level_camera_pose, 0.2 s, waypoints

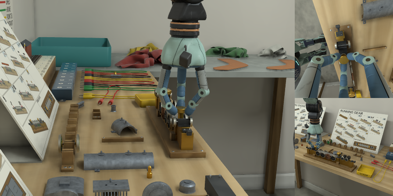R 77 223 856, 0 100 0, -84 0 54, 19, tips 0 -18 146, 15 9 146, -16 9 146. Base. Camera 304, 1 23 97, 100 -3 0
R519556464500600500416500554019t500500500i500500500m500500500 B500500500

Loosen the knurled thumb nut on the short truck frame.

R519556464500600500400500508004t500510495i488492493m513493493
